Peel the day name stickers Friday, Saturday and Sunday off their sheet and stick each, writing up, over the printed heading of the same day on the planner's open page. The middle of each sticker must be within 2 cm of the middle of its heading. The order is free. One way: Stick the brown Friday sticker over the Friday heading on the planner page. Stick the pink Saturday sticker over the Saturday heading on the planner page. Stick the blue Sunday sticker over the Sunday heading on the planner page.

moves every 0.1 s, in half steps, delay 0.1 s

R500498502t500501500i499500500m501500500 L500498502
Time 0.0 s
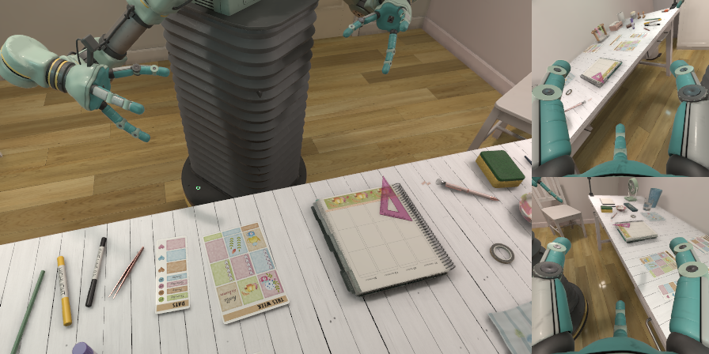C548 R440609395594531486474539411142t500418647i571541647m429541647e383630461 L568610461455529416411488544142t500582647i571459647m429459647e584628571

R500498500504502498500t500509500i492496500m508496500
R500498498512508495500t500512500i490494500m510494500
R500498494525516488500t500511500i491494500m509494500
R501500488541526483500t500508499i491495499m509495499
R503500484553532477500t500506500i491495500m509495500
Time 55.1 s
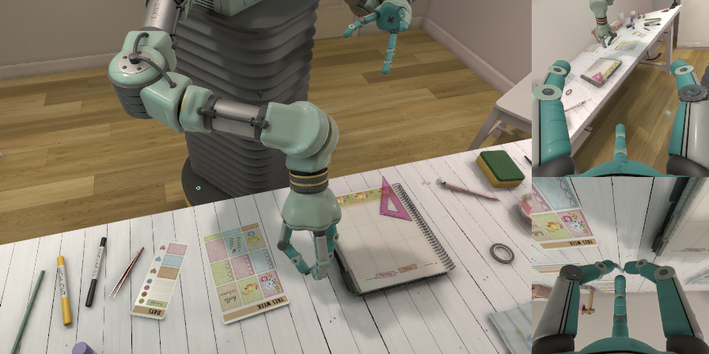C548 R522640324511588454594476476016t500481645i513508644m487507644e450585378 L568610461455529416411488544142t500582647i571459647m429459647e584628571

R614522501518488507500
R586526503516492505500
R556528503512494503500
R526520502
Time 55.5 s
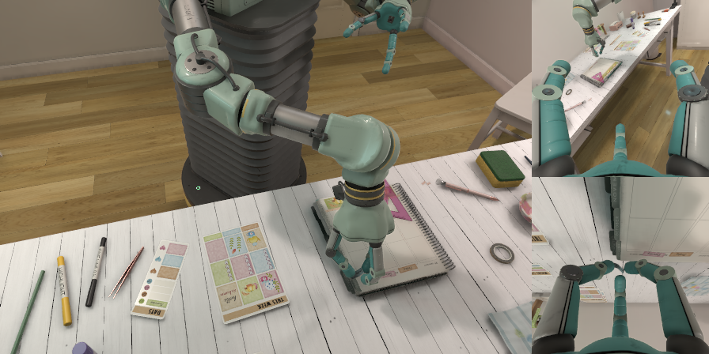C548 R543644324511593465596481480016t500481645i513508644m487507644e475585382 L568610461455529416411488544142t500582647i571459647m429459647e584628571

hold
hold
hold
hold
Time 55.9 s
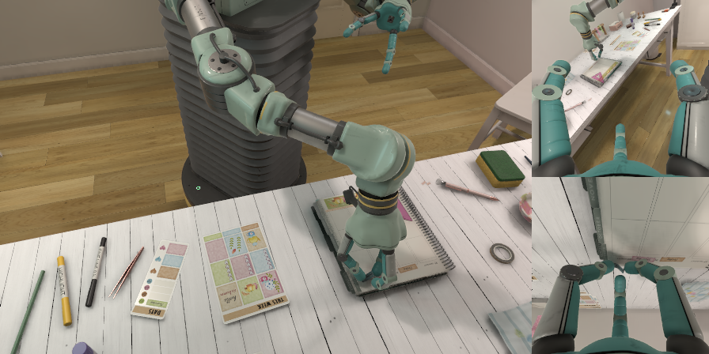C548 R546647325511594467597483481016t500481645i513508644m487507644e481586384 L568610461455529416411488544142t500582647i571459647m429459647e584628571

R498498502500502500500
R498500502500504500500
R500502502t500499500i502501501m498502501
Rt500496501i506503502m494504502
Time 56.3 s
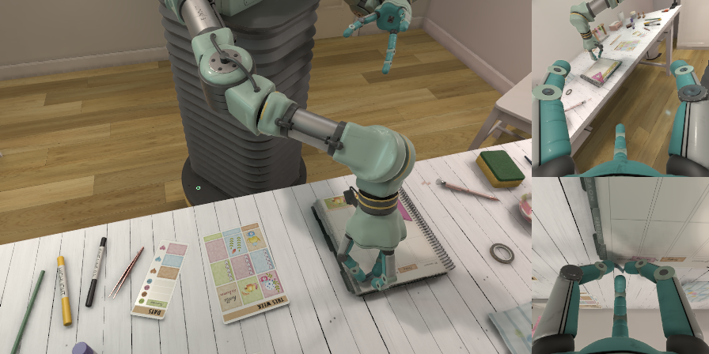C548 R546648324510594467596483480016t500481645i513508644m487507644e481586384 L568610461455529416411488544142t500582647i571459647m429459647e584628571

R502500502t500494502i508504503m492505503
R502498502i507504502m493504502
R502498502t500496501
hold
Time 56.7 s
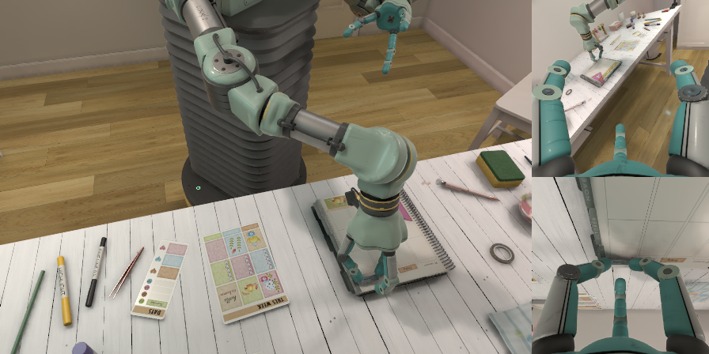C548 R547648324510594467596483479031t500476647i520512646m480512646e483587384 L568610461455529416411488544142t500582647i571459647m429459647e584628571

R500496502t500498500
hold
hold
hold
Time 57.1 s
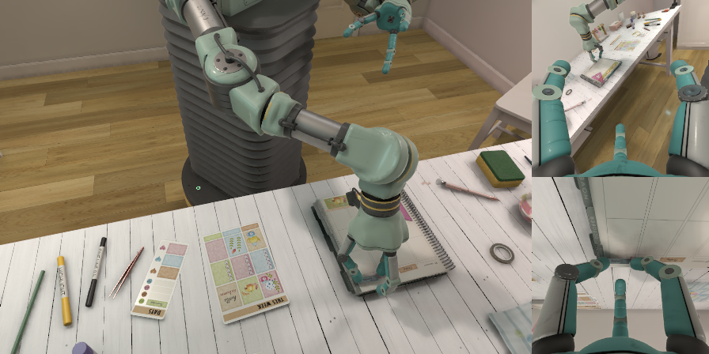C548 R547648324510594467596483479035t500474647i522513647m479512647e483587385 L568610461455529416411488544142t500582647i571459647m429459647e584628571

hold
Rt500501500
hold
R496498502
Rt500501500
hold
Rt500501500
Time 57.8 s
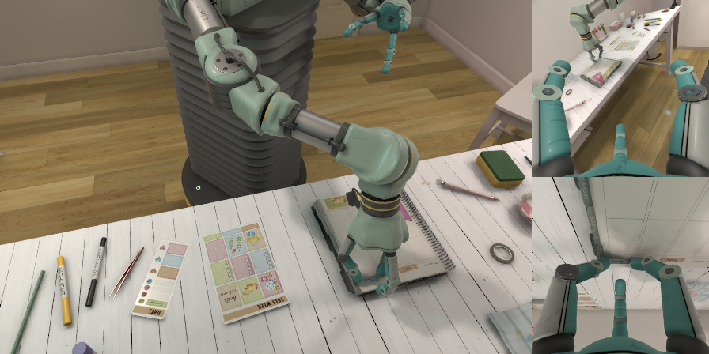C548 R547649324510594467596483479034t500474647i522513647m479512647e483587385 L568610461455529416411488544142t500582647i571459647m429459647e584628571

hold
hold
R498496504t500498500i502501500m498501500
R500496504t500495500i503502500m497502500
R502496504t500495500m497502500
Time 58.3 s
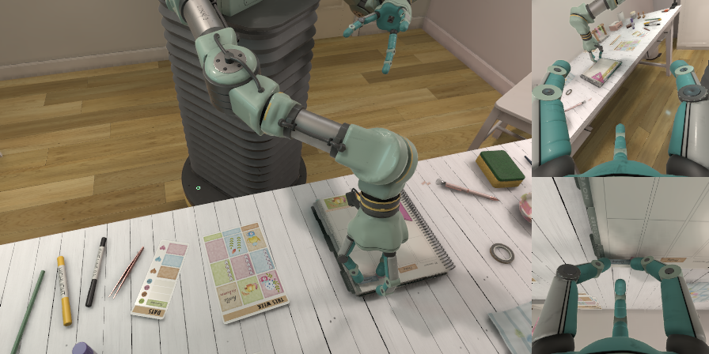C548 R547649324510594467596483479034t500475647i522513647m478513647e483587385 L568610461455529416411488544142t500582647i571459647m429459647e584628571

R504496504t500495500i503502500m497502500
R504496502t500495500i503501500m497502500
R504496502t500495500i502501500
R502498502500500502500
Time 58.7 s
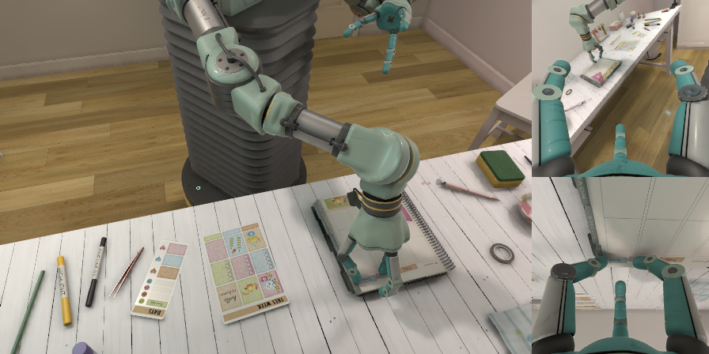C548 R548649324510594467596483479043t500469647i525515647m475515647e484587385 L568610461455529416411488544142t500582647i571459647m429459647e584628571

R500500504t500499500
Rt500502500
hold
hold
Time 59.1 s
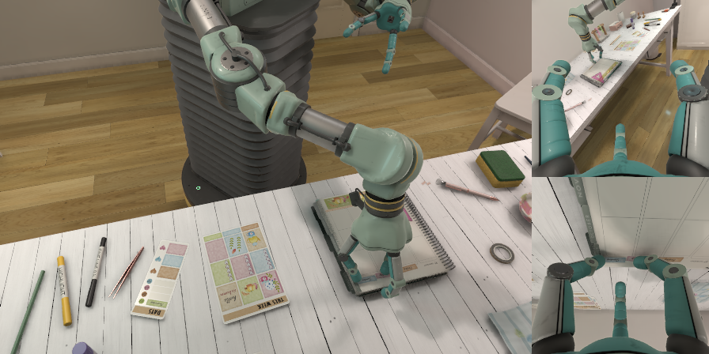C548 R548649324509594467596483479046t500467647i526515646m473516647e486586386 L568610461455529416411488544142t500582647i571459647m429459647e584628571

Rt500502500i502500500
hold
hold
R500496502t500502500i502500501
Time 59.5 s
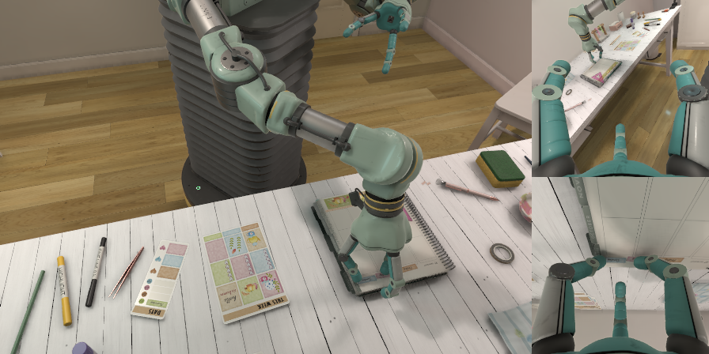C548 R548649324509594467596484479046t500468647i526516646m473516647e486586386 L568610461455529416411488544142t500582647i571459647m429459647e584628571

R500494502500500498500
Ri502500501
R500496504500500496500t500503499
R500500504t500501499
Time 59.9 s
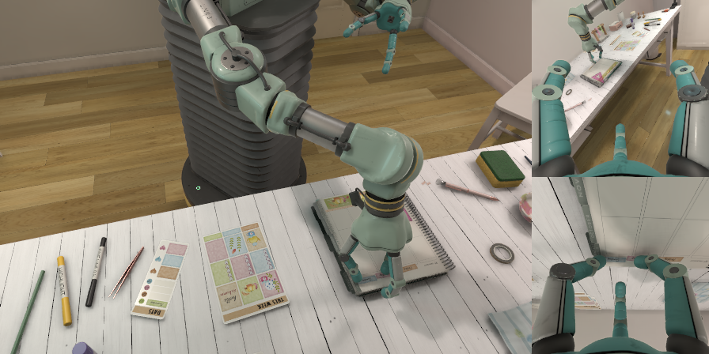C548 R548648324509594467596483479046t500469647i527516647m473516647e486586386 L568610461455529416411488544142t500582647i571459647m429459647e584628571

R498502504
R500504502t500499500i501500500
R502502502i501500500
R504502500
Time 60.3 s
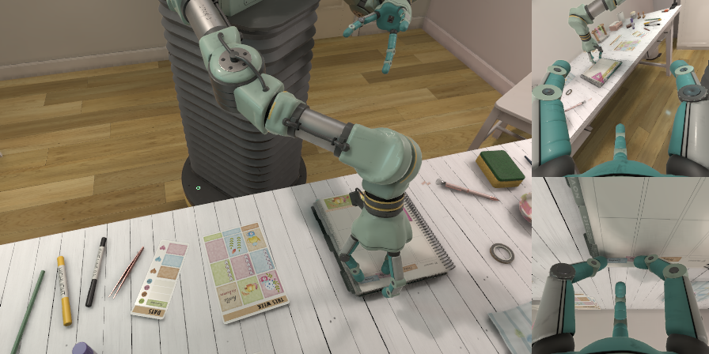C548 R549649324511594467596482479045t500470646i526515646m473516647e485587385 L568610461455529416411488544142t500582647i571459647m429459647e584628571

R506502500t500499501
R504502500500500498500i501501501
hold
Ri500501500
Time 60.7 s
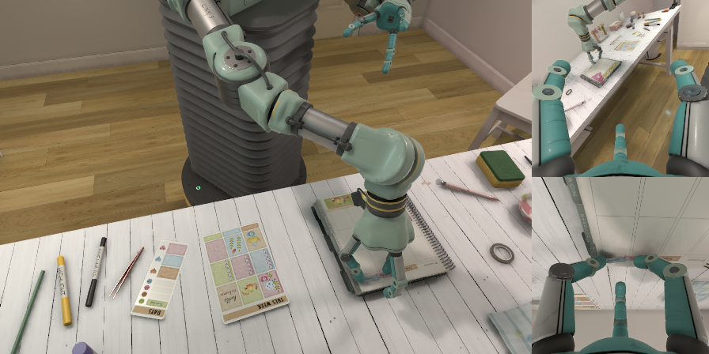C548 R549648324510594467596482479047t500468647i527515647m473516647e488586386 L568610462455529416411488544142t500582647i571459647m429459647e584628571

hold
Rt500502500
hold
R498502502
R496500502
R494500500t500503500
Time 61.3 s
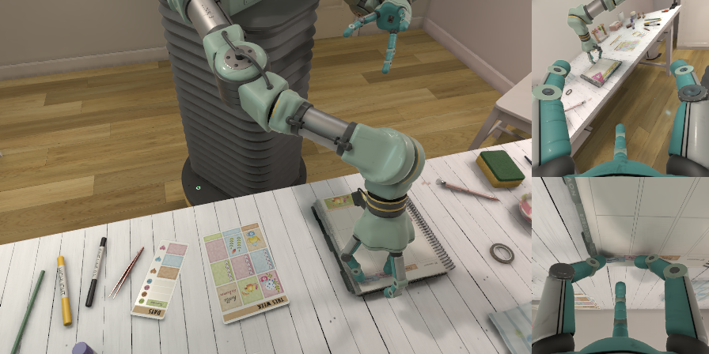C548 R549648324510594467596482479047t500468647i527516647m473516647e488586386 L568610462455529416411488544142t500582647i571459647m429459647e584628571

R490498501
R488498501
R486496501
R486496501t500499500
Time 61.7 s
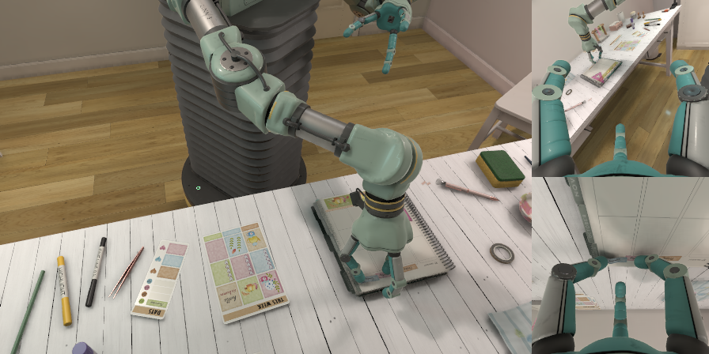C548 R549648324511594468596482479045t500471647i527516647m473516647e485587385 L568610461455529416411488544142t500582647i571459647m429459647e584628571

R486494499
R492492500500500500500
R494488500t500499500
Rt500499500
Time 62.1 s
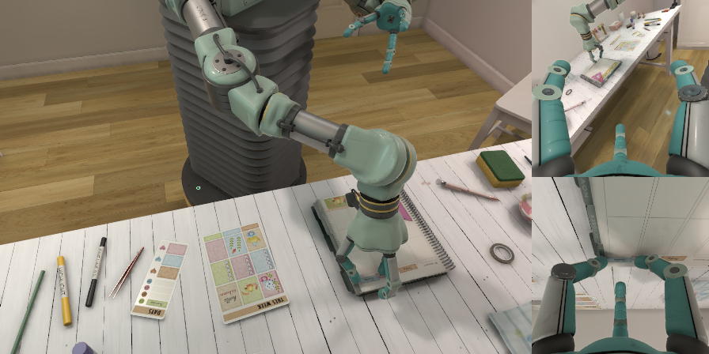C548 R547648324511594467596481479045t500470647i527516647m473516647e483587384 L568610461455529416411488544142t500582647i571459647m429459647e584628571

hold
hold
hold
R498496504t500509500i493496500m507496500
R498496504500502502500t500512500i490494500m510494500
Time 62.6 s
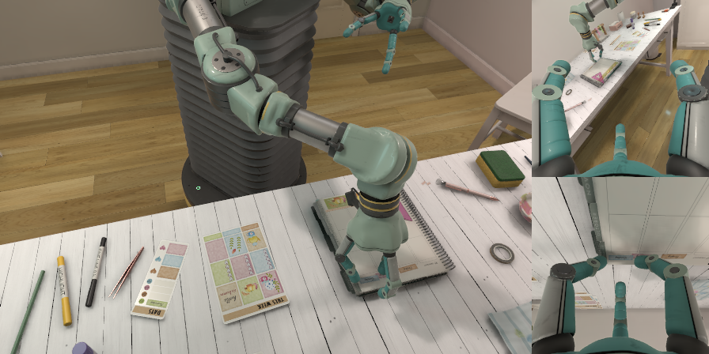C548 R547647323511594468596482479046t500469647i527516647m473516647e483586384 L568610461454529416411488544142t500582647i571459647m429459647e584628571

R496494504t500513500i490494500m511494500
R496494504500504502500t500506500i489494500m510494500
Rt500506500i495497500m505497500
R498496504498504500500i495497500m504497500
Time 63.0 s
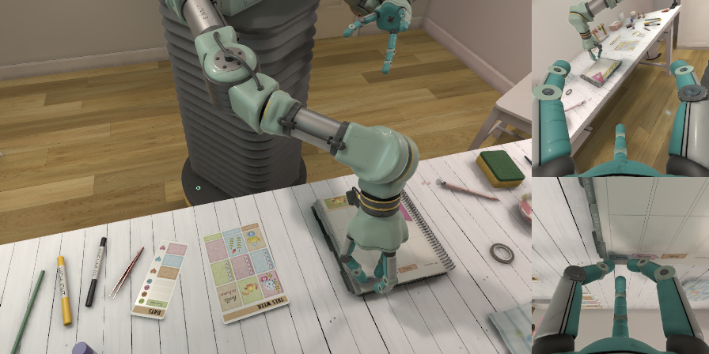C548 R546647324509594468596483478019t500482647i516509647m485509647e483586384 L568610461455529416411488544142t500582647i571459647m429459647e584628571

R498496504t500506498i495497497m506496497
Rt500501499i499499499m501499499
R496500504500502500500i499500500
R496504504t500499501
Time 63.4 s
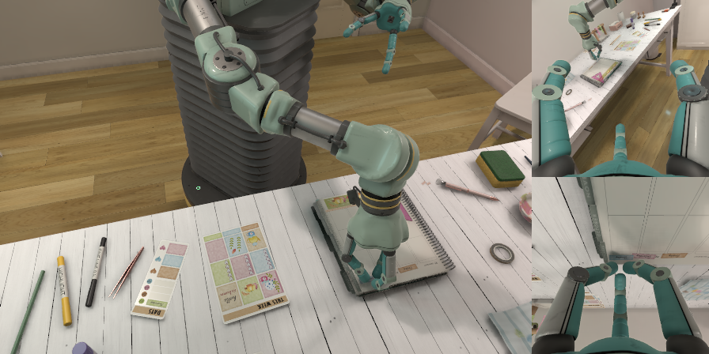C548 R546647324509594467596483476010t500487646i511507645m489506645e483586384 L568610461455529416411488544142t500582647i571459647m429459647e584628571

R498508504i500500501
R498512502m500500501
R498514502
R498512502
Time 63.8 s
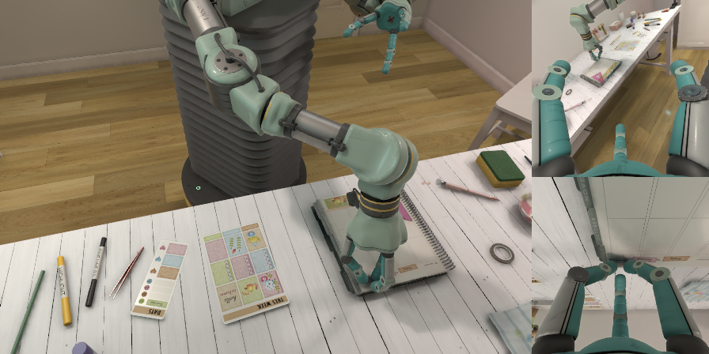C548 R546649324509594467595483476012t500486647i512507647m487507646e484587385 L568610461455529416411488544142t500582647i571459647m429459647e584628571

R498510504
Ri501500500
Rt500498501
hold
hold
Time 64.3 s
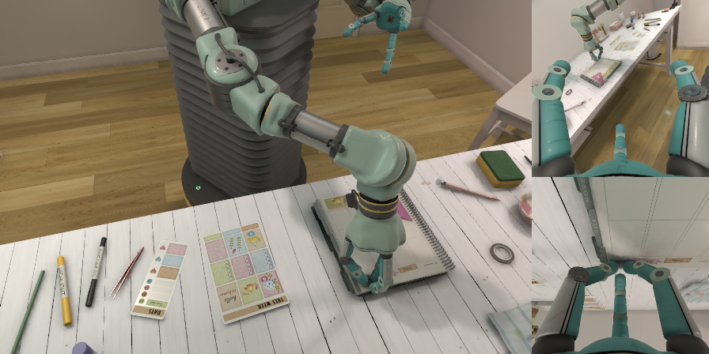C548 R546649324509594466595483476011t500488646i511507646m488507647e484587385 L568610462454529416411488544142t500582647i571459647m429459647e584628571

R500498504
R500488504500500500500t500492502i506502501m496502500
R497474512494500498500t500482501i515507500m489506500
R493458520486500497500t500475500i519511500m482510500
R488444529480500493500t500477499i517510500m482510500
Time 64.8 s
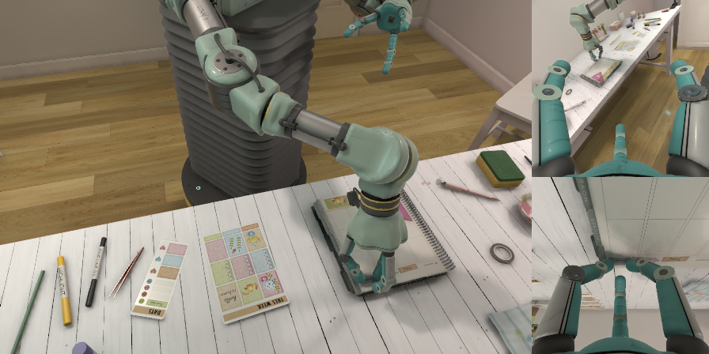C548 R546648324509593465595482476028t500476647i519511647m482510647e483587384 L568610461455529416411488544142t500582647i571459647m429459647e584628571

R484436535476500493500t500489499
R484430539471500492500t500498500m494504500e437476480
R484428541469500492500e445474483
R486426541467500492500e451470487
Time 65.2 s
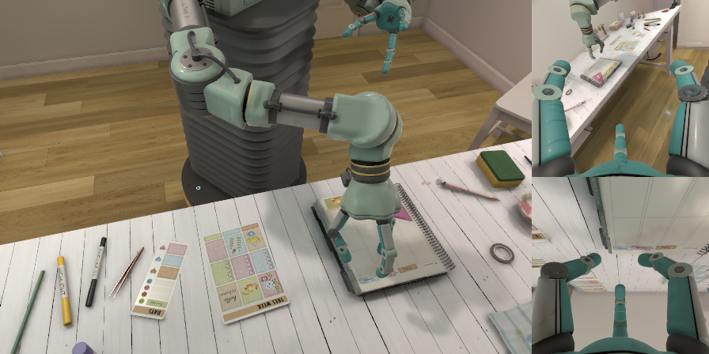C548 R544637330512587452595475479060t500461646i533519647m468518647e471584380 L568610461455529416411488544142t500582647i571459647m429459647e584628571

R486424541469500492500e463460488
R488434533476498495500e475460491
R491456521e486468495
Re500490500
